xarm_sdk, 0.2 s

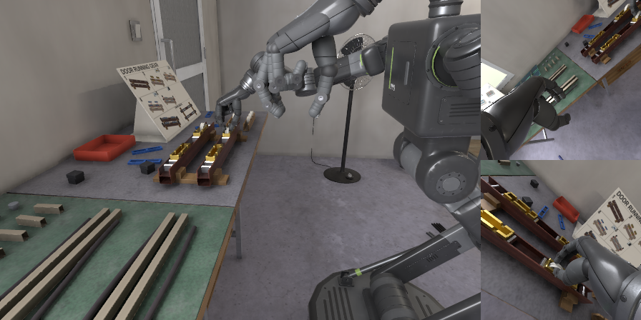R 554 -104 929, 9 0 -100, 99 7 9, 6, tips 15 36 124, 24 57 125, 6 57 126, -10 42 56, -22 42 51. L 350 400 1105, 0 -1 -100, -98 18 -1, 33, tips 15 -23 124, 24 -71 125, 6 -71 125, -10 -40 66, -22 -39 60. Base. Camera 364 809 1196, 15 -91 -38, -99 -15 -3
right.set_servo_cartesian([553.8, -103.9, 929.1, 174.6, 0.2, 94.1])
right.set_gripper_position(57)
right.move_thumb(15.3, 35.7, 124.0)
right.move_index(23.7, 57.2, 125.1)
right.move_middle(6.3, 57.0, 126.1)
right.move_ring(-10.1, 42.4, 56.0)
right.move_little(-21.8, 41.8, 51.2)
left.set_servo_cartesian([350.0, 400.4, 1105.2, -179.7, -0.4, -100.1])
left.set_gripper_position(296)
left.move_thumb(15.1, -22.6, 124.2)
left.move_index(24.1, -71.2, 125.4)
left.move_middle(6.2, -70.9, 125.1)
left.move_ring(-10.2, -39.9, 66.0)
left.move_little(-21.7, -38.7, 59.7)
base.move(0.0, 0.0, 0.0)

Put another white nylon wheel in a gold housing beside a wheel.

right.set_servo_cartesian([553.9, -104.4, 928.7, 174.6, 0.3, 94.0])
right.set_gripper_position(0)
right.move_thumb(14.3, 41.7, 122.0)
right.move_index(22.7, 54.2, 124.1)
right.move_middle(6.3, 52.0, 124.1)
right.move_ring(-10.6, 42.0, 56.4)
right.move_little(-21.2, 41.0, 52.0)
left.set_servo_cartesian([349.9, 400.4, 1105.3, -179.6, -0.4, -100.1])
left.set_gripper_position(298)
left.move_thumb(14.9, -22.0, 124.3)
left.move_index(24.1, -71.1, 125.4)
left.move_middle(6.3, -71.6, 125.3)
left.move_ring(-10.3, -39.9, 66.0)
left.move_little(-21.4, -38.6, 59.7)
base.move(0.0, 0.1, 0.0)
